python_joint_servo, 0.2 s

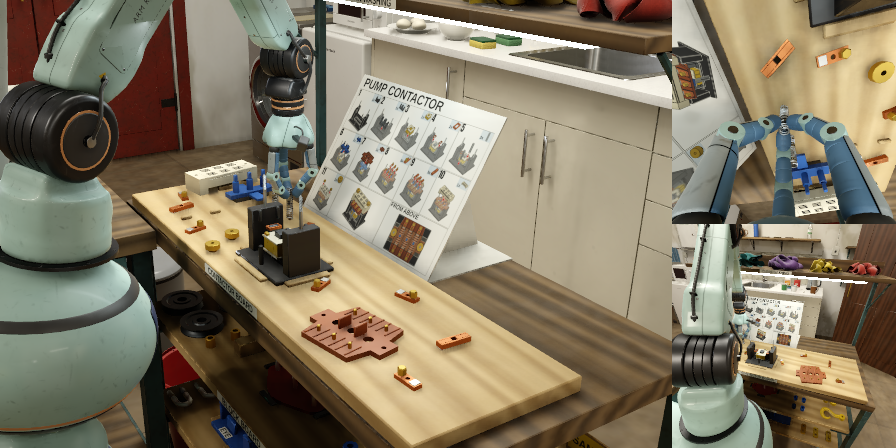R joints -24 29 107 -5 37 -111, 425 196 85, 0 0 -100, -75 66 0, 8, tips 0 -13 146, 11 6 146, -11 5 146. Torso joints 283. Base. Camera -238 -1069 589, 48 79 -37, 86 -52 0
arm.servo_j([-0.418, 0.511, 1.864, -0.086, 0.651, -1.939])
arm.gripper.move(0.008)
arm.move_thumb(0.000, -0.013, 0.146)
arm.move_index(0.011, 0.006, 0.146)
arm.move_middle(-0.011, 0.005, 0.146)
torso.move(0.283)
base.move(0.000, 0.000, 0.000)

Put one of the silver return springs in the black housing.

arm.servo_j([-0.418, 0.484, 1.867, -0.083, 0.674, -1.942])
arm.gripper.move(0.000)
arm.move_thumb(0.000, -0.005, 0.143)
arm.move_index(0.000, 0.001, 0.140)
arm.move_middle(-0.001, 0.000, 0.140)
